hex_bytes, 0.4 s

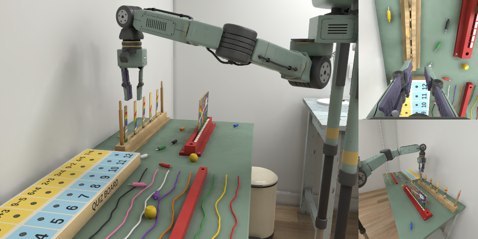R -150 190 1140, 1 100 1, 98 -1 -21, 25. Base. Camera 1145, 0 23 97, 100 0 0

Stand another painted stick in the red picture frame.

7236E2992800800800CAB800800800
